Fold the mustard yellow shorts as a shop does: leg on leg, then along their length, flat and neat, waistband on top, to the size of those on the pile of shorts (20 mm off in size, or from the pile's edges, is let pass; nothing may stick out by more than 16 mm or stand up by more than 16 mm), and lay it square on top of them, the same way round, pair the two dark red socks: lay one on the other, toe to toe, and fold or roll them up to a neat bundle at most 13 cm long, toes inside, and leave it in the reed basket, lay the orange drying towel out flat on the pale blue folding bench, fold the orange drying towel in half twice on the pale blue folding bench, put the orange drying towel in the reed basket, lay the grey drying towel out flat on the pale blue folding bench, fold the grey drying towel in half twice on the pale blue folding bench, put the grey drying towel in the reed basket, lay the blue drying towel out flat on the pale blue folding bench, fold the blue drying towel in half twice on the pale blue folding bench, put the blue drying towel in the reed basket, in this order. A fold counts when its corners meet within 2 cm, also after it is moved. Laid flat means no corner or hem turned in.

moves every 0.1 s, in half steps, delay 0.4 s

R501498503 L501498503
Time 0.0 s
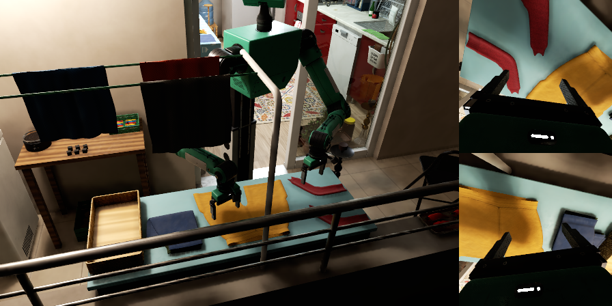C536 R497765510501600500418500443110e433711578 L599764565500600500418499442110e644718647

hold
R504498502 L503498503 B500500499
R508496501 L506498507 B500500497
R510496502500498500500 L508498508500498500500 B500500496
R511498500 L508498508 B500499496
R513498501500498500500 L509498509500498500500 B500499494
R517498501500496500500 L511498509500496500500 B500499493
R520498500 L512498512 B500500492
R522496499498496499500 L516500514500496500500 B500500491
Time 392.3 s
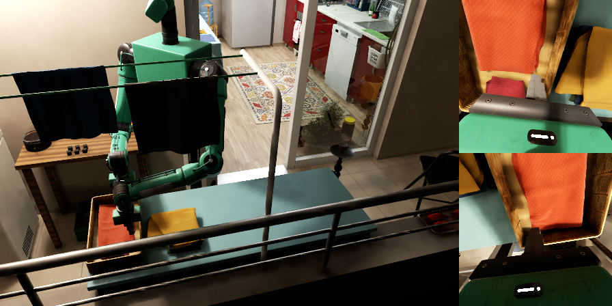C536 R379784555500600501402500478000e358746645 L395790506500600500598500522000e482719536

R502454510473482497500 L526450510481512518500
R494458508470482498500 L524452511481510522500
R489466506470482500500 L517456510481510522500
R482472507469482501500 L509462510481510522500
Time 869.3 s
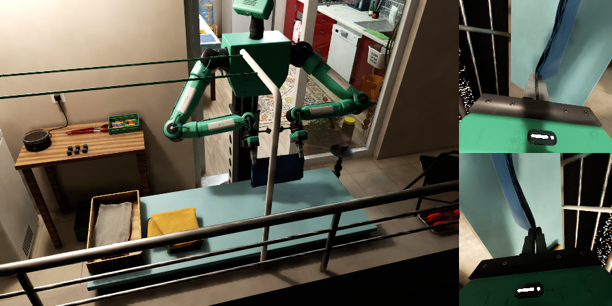C536 R533758585513578439517437424004e433731620 L591758599513578439484563576004e672713662

R501458503e500458500 L499460502e500458500
R501474503e499468502 L499474502e499468502
Re497488501
hold
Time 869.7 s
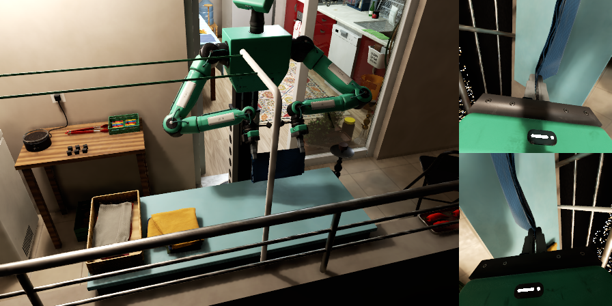C536 R533749585513578439517437424004e433723620 L591748599513578439483563576004e672705661

hold
hold
hold
R498496504 B501498498
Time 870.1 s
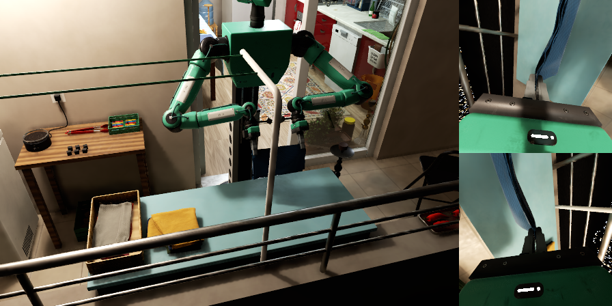C536 R533745585513578439517437424004e433717620 L591744599513578439483563576004e672699662

B505491490
B511479477
R493502497501500498500 B518467464
B523457453
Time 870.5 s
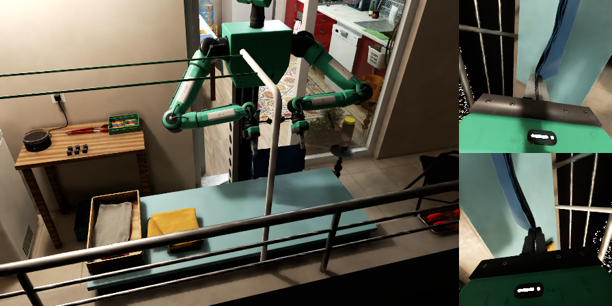C536 R533745585513578439517437424004e433717620 L590744599513578439484563576004e671699661

L489498495 B526450445
R495498502 B527446442
B526447443
B524450446
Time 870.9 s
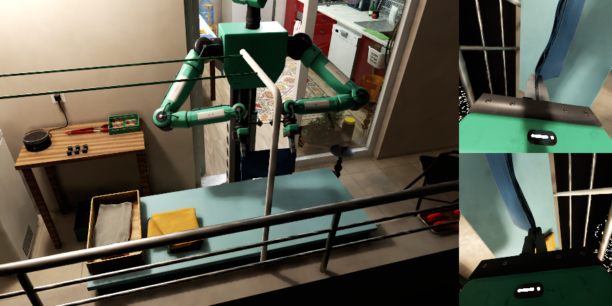C536 R514744578508578438511437423004e420717620 L573744587508578438490563577004e661699646

B522456451
B518465461
B513476473
B506488487
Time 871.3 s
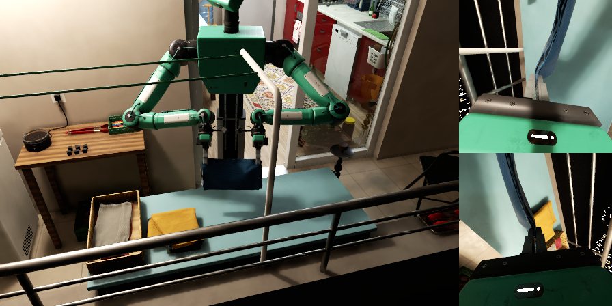C536 R469745567497578438497438422004e386717626 L528744565497578437503563578004e628699610

B503496492
B506494484
B512487469
B517481456
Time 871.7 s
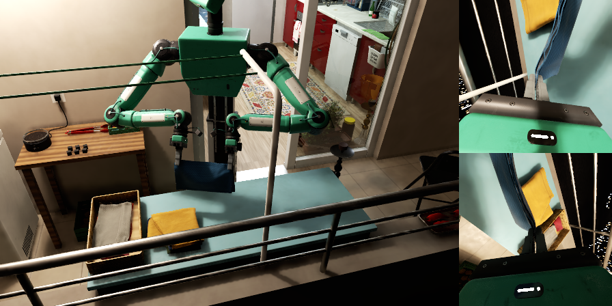C536 R441745565491578438488438423004e362717633 L500744557491578438512563577004e600699588

B521475445
B524471437
B526468431
B526468428
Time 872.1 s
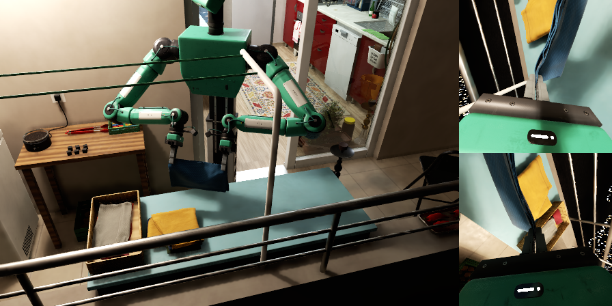C536 R432744567486578439484437424004e356717638 L490744554485578439516563576004e591699580

B525469430
B523472436
B521475443
B517480454
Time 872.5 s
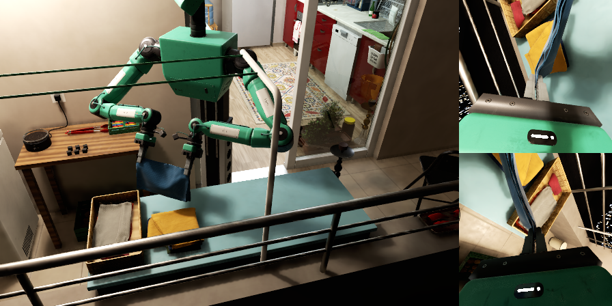C536 R393745571475578443469438429004e336717655 L447744548474578443532563571004e555699554

B512485466
B507492481
hold
hold
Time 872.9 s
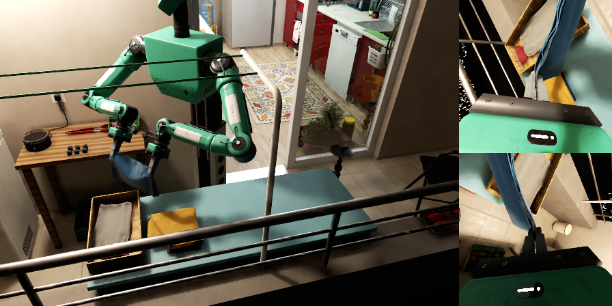C536 R360745584465578448456438436004e319717678 L409744551464578448544563564004e514699536

hold
hold
hold
hold
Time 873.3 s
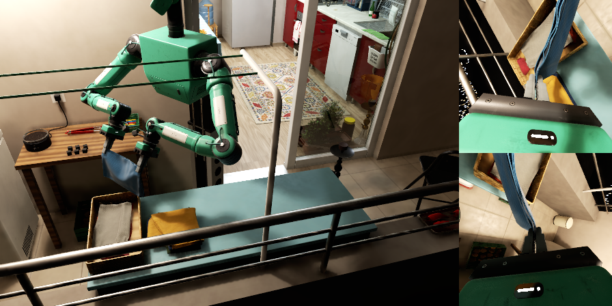C536 R352744588462578450453437438004e314717686 L400744553462578450547563562004e500699531

hold
hold
hold
hold
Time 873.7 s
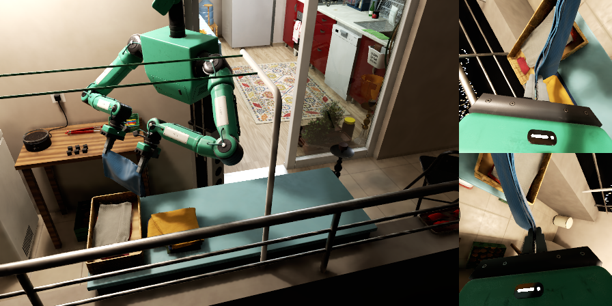C536 R352745588462578450453437438004e314717686 L400744552462578450547563562004e500699531

hold
R499498497500504500500 L495498491500504500500
R498498490500508500500 L489498480500506500500
R498500486499510502500 L483500469500510500500
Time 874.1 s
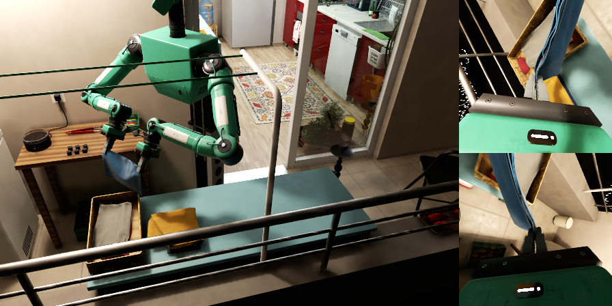C536 R352745588462578450453437438004e314717686 L400744552462578450547563562004e500699531

R498500484499512502500 L479500462499514502500
R497500481497514501500 L477500459499514502500
R497500481497516501500 L477500459499514502500
R497500483500514500500 L476500461500516500500
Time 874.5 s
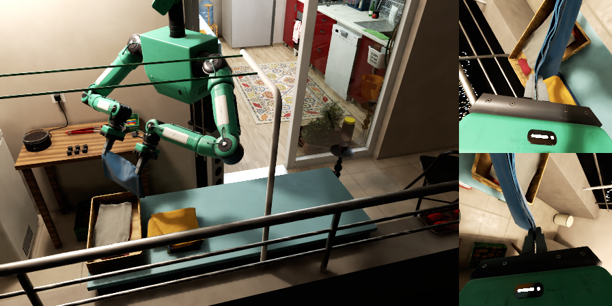C536 R352745586460578452450437440004e315718685 L398744549460578452549563560004e501698531

R497498483500514500500 L476498461498516499500
R497498481497516501500 L474498460497514501500
R496500481497516501500 L475500463499514502500
R497500481499514502500 L475500463499514502500e493478490
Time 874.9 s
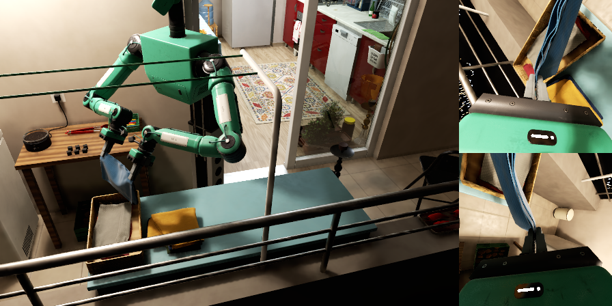C536 R351745582455577456445437446004e318720679 L393745540455577456555563555004e503694529

R497500481499514502500 L473500462500516500500
R498500479497516501500 L472500464500516500500
R498500479498516499500 L470500465499516502500
R497500481500516500500 L470500465500516500500
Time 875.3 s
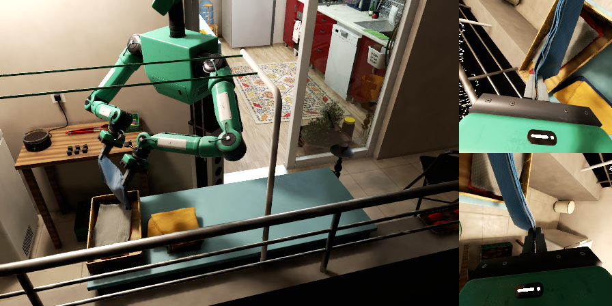C536 R350745577450577461439436453004e322722673 L387745531450577461560564547004e503690527

R497500481500516500500 L472500465500516500500
R498502479500516500500 L471502467500516500500
R499502482500516500500 L469502467499516497500
R499500482498518499500 L469500467499518497500
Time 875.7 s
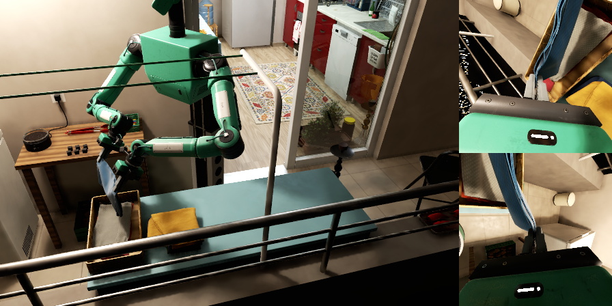C536 R350746573445577467434436460004e326724667 L380746522445577467565564540004e501686525

R500500480498518499500 L468500468500518500500
R498502479500518500500 L468500468500516500500
R500502480500516500500 L468500468500516500500
R500500480500516500500 L465500469500518500500
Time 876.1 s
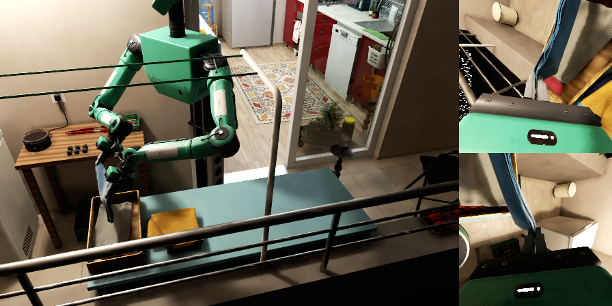C536 R349747568442577474430436469004e331725660 L373746514442577474571564531004e497683524

R499500482498516499500 L466502472501516498500
R499500487498512499500 L474498480500512500500
R501500494500508500500 L484498491498508499500
R500498500 L494498499
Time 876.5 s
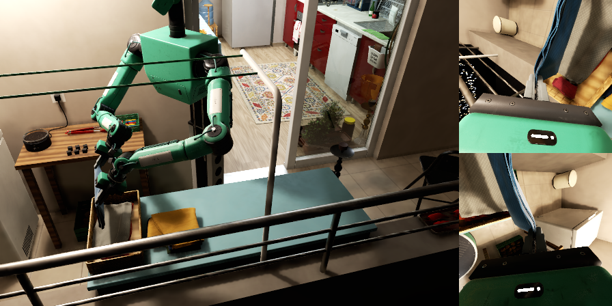C536 R349748563439577482426436478004e336725653 L366747506439577482574563522004e490679522

hold
hold
hold
hold
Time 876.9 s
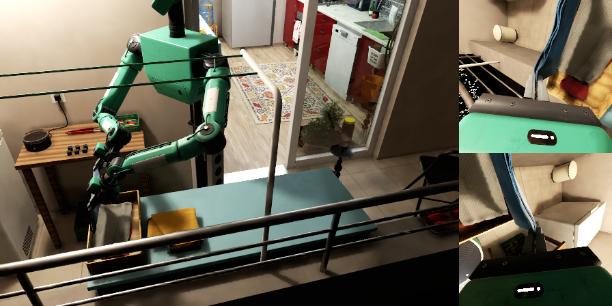C536 R349748560438577487424437484004e340725648 L361747502438578487576563516004e484677522

hold
Le492494499
R500498504 L499496506
hold
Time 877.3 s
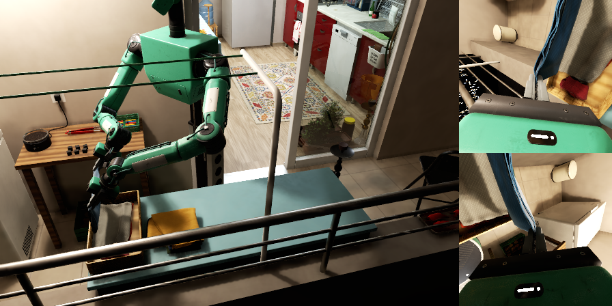C536 R349748560438577487424437484004e340725648 L361747502438578487576563516004e483677522

R498498504
hold
hold
hold
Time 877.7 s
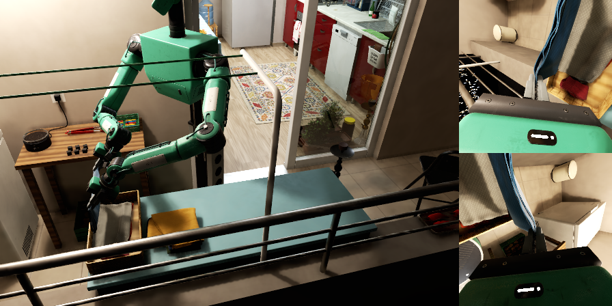C536 R349748560438577487424437484004e340725648 L361747502438578487576563516004e483676521

hold
R499500497501502498500 L500500496
R500502489 L499502488501502498500
R499506482500500496500 L498506484
R498510479 L497510481502500496500
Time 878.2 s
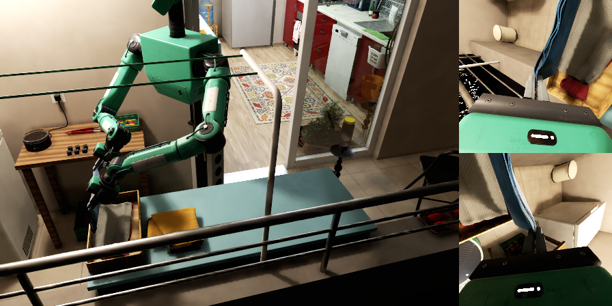C536 R349748560438577487424437484004e340725648 L361747502438578487576563516004e483676521

R496516485500500496500 L496516485
R493520490501500494500 L495520491500500496500
R495522496 L497524497500500496500
R497526501500500496500 L496524500500500496500
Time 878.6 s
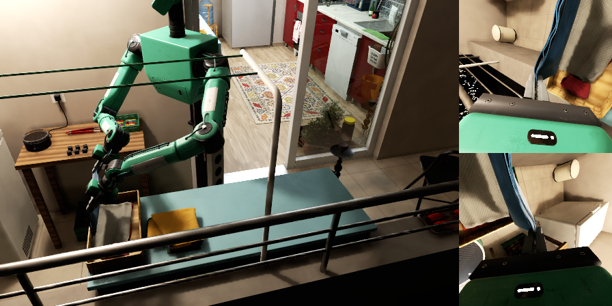C536 R348749557440579488423438484004e341725647 L360749499439579488577562516004e482677522

R498528504 L497526503500500496500
R497528503499500497500 L498526504
R497526501500500496500e497502501 L498528504500500496500
R497524501 L497524503
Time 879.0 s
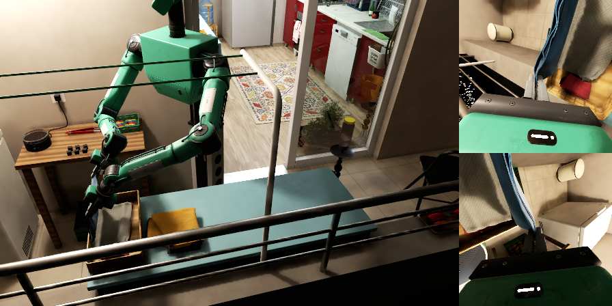C536 R347754554442581488421441484004e342725646 L359754496442580489579559516004e478679523

R497518503501500498500 L497518503
R498512504501500498500 L498510504501500498500
hold
L501498503
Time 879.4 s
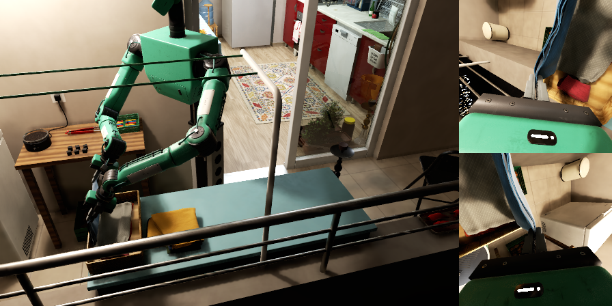C536 R347761554445582488419443484004e343726647 L359760496444582489581557516004e475682524

R499498502
hold
hold
hold
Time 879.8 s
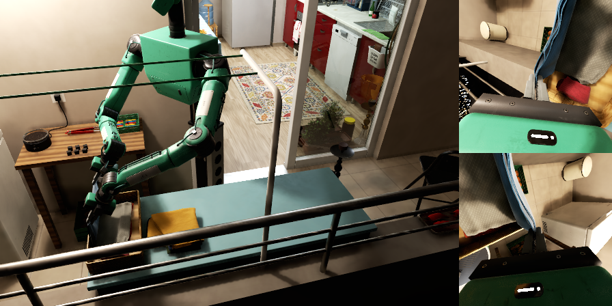C536 R346763554445583489419444483004e343727648 L358763496445583489581556517004e473683525

hold
hold
hold
hold
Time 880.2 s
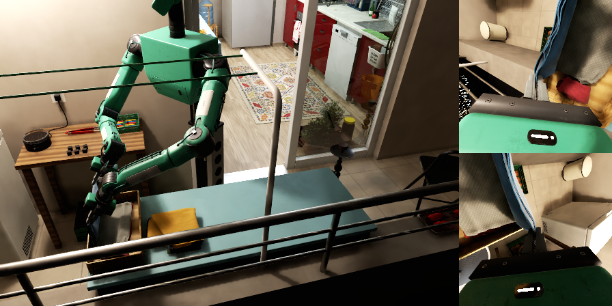C536 R346763554445583489419444483004e343727648 L358763496445583489581556517004e473683525

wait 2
R501492503 L500492504
R501484503 L500484504
R499478502 L501478503499500502500
R498476504499500502500 L499474502e502484496
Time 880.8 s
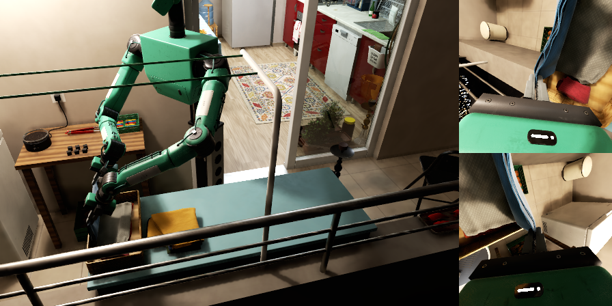C536 R346763554445583489419444483004e343727648 L358763496445583489581556517004e473683525

R497474503498502504500 L498470504498500504500
R497472503498502504500 L498470504
R497472501498500504500 L497474503499500502500
R495474502498500504500 L495472502499500502500
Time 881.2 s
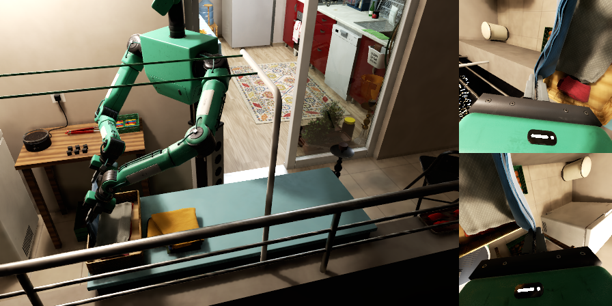C536 R346760554445583489419444483004e342726647 L358760496444582489581557517004e474682524

R488476501 L491472500498500504500
R485476500499500502500 L487476501
R483484499 L482484501
R479492497499500502500 L477492498
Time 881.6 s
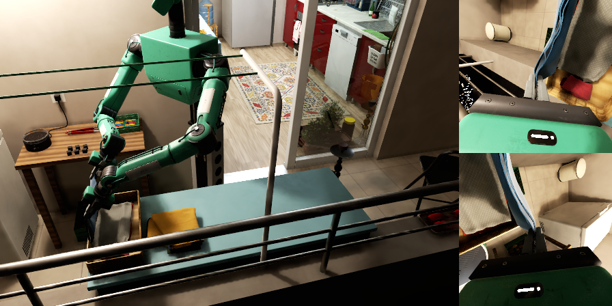C536 R346754554443581488420442484004e341725646 L357754496443581488579558517004e475679523

R475498498 L475496498499500502500
R475500498 L477500498
R478504499 L480504500498500499500
R481508498499500497500 L483508499499500497500
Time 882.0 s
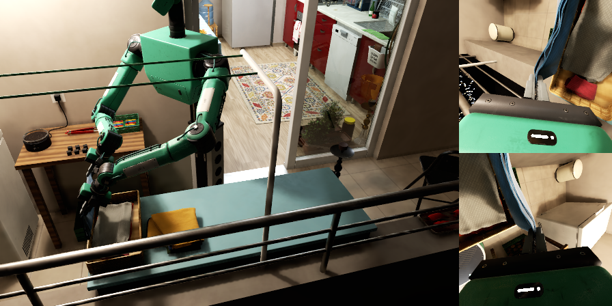C536 R342751553442580488421440484004e339723646 L354750496442580488579560516004e474678523

R487514499500500496500 L487514501500500496500
R493520501502500496500 L493520501500500496500
R497524503502500496500 L498522504502500496500
R501524503 L501522503502500496500
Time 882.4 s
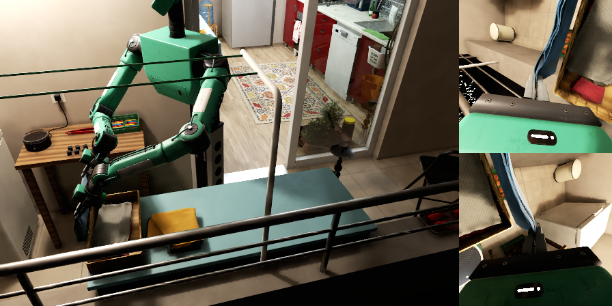C536 R336752552442580488421441484004e337722646 L349751494442580488579560516004e467679524

R503524503499500497500 L504522502
R503522503499500497500 L503522503499500497500
R501516503 L503516503
R502508501 L502508505
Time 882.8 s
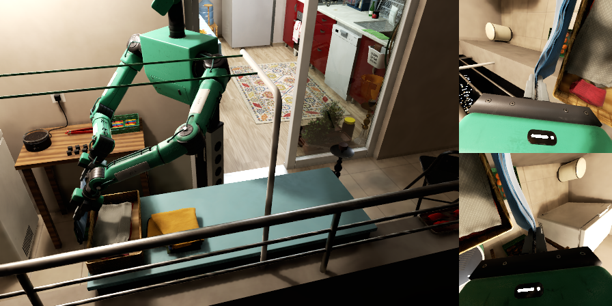C536 R335757552444582489420443484004e337723647 L347756494444582489580557517004e464681526

L503502503
R503500503
hold
L501498503
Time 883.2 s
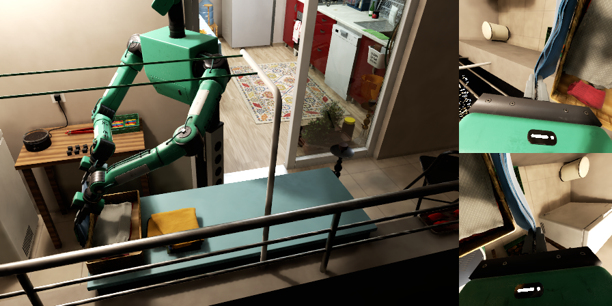C536 R336761552445583488419444484004e339724648 L348761494445583489581556517004e463684527

hold
R499498502
hold
hold
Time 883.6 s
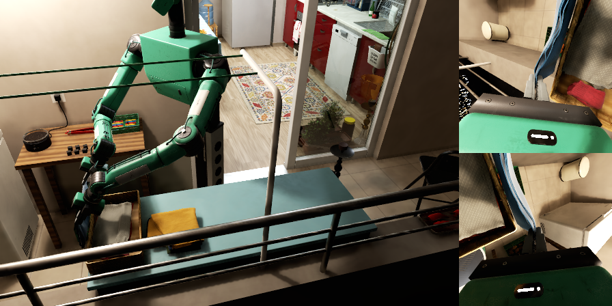C536 R336762552445583488419444484004e339724648 L348761494445583488581556517004e463684527

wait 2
R505502504501500498500 L505502502
R509508504 L511508505e497502501
R515514505 L517514505
R521518507 L519516506
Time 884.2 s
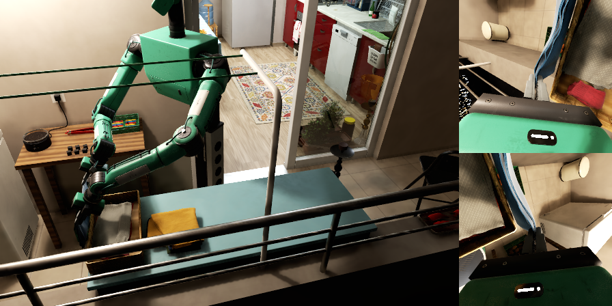C536 R336762552445583488419444484004e339724648 L348761494445583488581556517004e462684527

R523518508 L523518508
R523514508 L525516509
R524512506 L525514509
R525512507 L525512509
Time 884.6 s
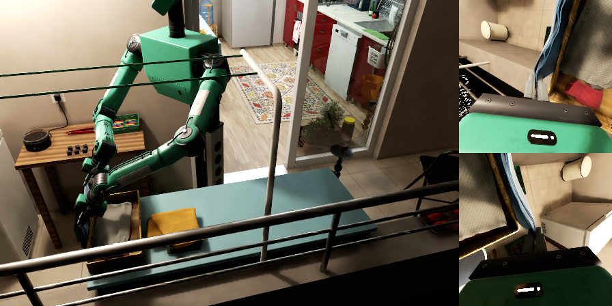C536 R338764552446583489419444483004e340725648 L350764494445583488581556517004e464684527

R525512509501500503500 L525510509
R526512510 L527510508501500503500
R527512508 L526510510
R525512507497500501500 L526512510499500502500
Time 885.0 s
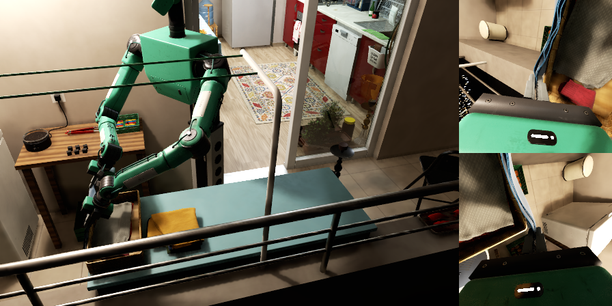C536 R343768553446583489419444483004e343727649 L355768496445583488581556517004e468686527

R523514508 L523512508
R523516508499500502500e509502495 L523514508499500502500
R523516508 L523516508
R521514507499500502500 L525516509499500502500
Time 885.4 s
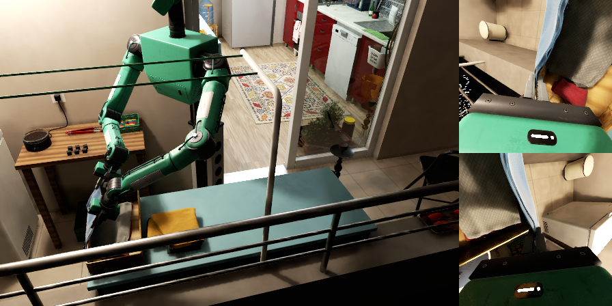C536 R350771555444582489420443483004e347730649 L362771497444582488580557517004e475687526

R523516508499500502500 L523514508498500504500
R521516507498500504500 L521516507
R521518507 L520518509499500502500
R519520506 L518518508e505506502
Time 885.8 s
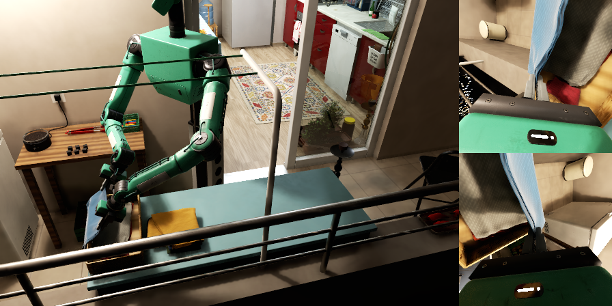C536 R354775556443582488420442483004e348730649 L366775498443581488579558517004e479689526

R516520507499500502500 L518518508499500502500
R516520507 L518520508
R517520505 L518522508
R515522505 L515520506499502502500
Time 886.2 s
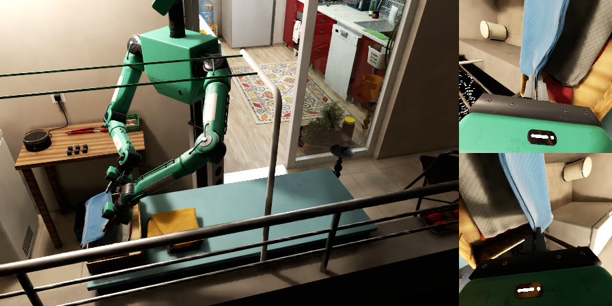C536 R359779557442580488421440484004e352732649 L371779499441580488578560517004e483691527

R511518505 L509514504
R506510505499502502500 L506508505
L502502505
R498500504500500500500
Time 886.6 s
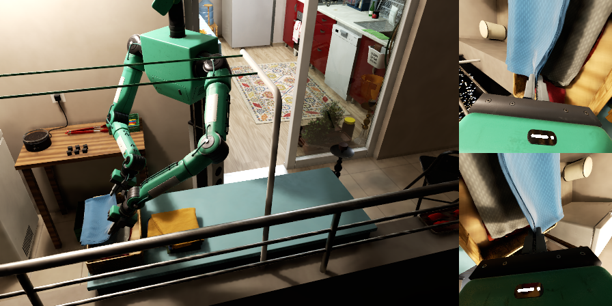C536 R363784557441580488422439484004e355733649 L375784500440579488578561516004e485693527

R498498504
hold
hold
L500498504
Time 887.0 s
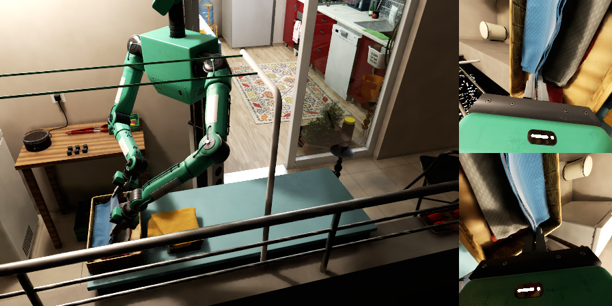C536 R364786558440579488423439484004e357734649 L376786500440579488577561516004e486694528

hold
L499496506
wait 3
R503500503 L503500503
R507502503 L506502505
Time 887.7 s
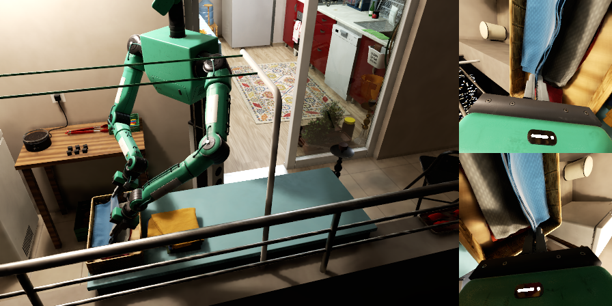C536 R364786558440579488422439484004e357734649 L376786500440579488577561516004e486694528

R509506504 L510504507
R510508507 L510504507
R512508508497500501500 L512506508
R512508508 L512506508
R512508508 L512506508
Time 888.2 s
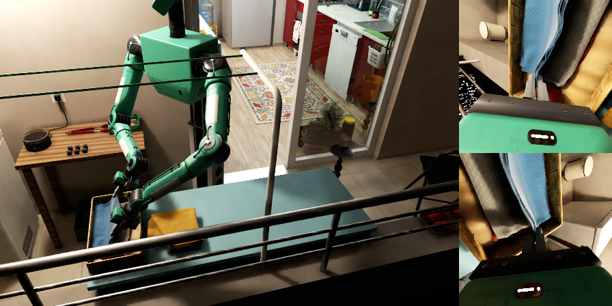C536 R365787558440579488422439484004e357734649 L377787500440579488577561516004e487694528

R513510506 L509506509
R510510507 L509508509
R510510507 L509508509
R510510507 L510506507
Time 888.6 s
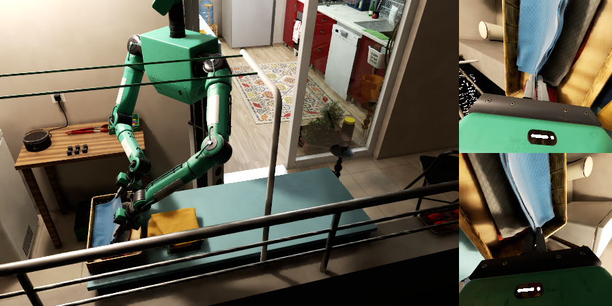C536 R367789559440579487423438484004e359735650 L379788501440579488577562516004e489695528

R508510506 L509506509
R508510506 L509506509
R508510506 L508508508
R508512506 L508508506
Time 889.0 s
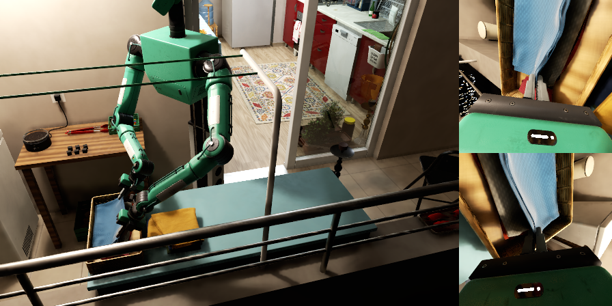C536 R370792560440579487423438484004e361736650 L381791502440579488577561516004e490696529

R508512506 L508508506
R505508504 L506506505
R503504503 L502502505
R501502503 L500500504
